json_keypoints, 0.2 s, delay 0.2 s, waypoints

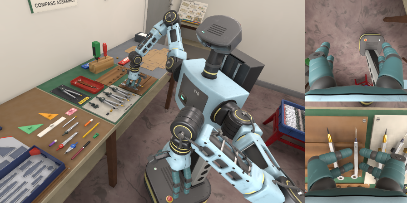R 237 -441 17, 0 0 -100, 75 66 0, 12, tips 19 -15 109, 19 14 109, -19 14 109, -19 -14 109. L 369 290 208, 1 0 -100, 0 -100 0, 112, tips 19 66 131, 19 -66 131, -19 -66 131, -19 66 131. Base. Camera 597 520 731, -37 -69 -62, -91 39 11
{"right": {"points": [237.5, -441.2, 137.4, 225.0, -451.4, 17.4, 249.5, -430.1, 17.4], "thumb": [18.6, -14.6, 108.8], "index": [18.6, 14.1, 108.7], "middle": [-18.6, 14.1, 109.3], "ring": [-18.6, -14.1, 109.4]}, "left": {"points": [368.8, 289.8, 328.0, 369.3, 223.9, 208.1, 369.5, 355.6, 208.0], "thumb": [18.6, 66.1, 131.1], "index": [18.6, -66.4, 131.0], "middle": [-18.6, -66.1, 131.0], "ring": [-18.6, 66.1, 131.0]}, "base": [0.0, 0.0, 0.000]}

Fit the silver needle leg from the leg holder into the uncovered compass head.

{"right": {"points": [237.5, -441.6, 123.2, 225.1, -451.6, 3.2, 249.1, -430.5, 3.2], "thumb": [18.6, -13.8, 108.9], "index": [18.6, 13.7, 108.8], "middle": [-18.6, 14.1, 109.4], "ring": [-18.6, -14.0, 109.5]}, "left": {"points": [369.4, 288.3, 328.1, 369.0, 223.8, 207.3, 369.7, 355.5, 208.8], "index": [18.6, -66.1, 131.0]}, "base": [-0.1, -0.5, 0.000]}
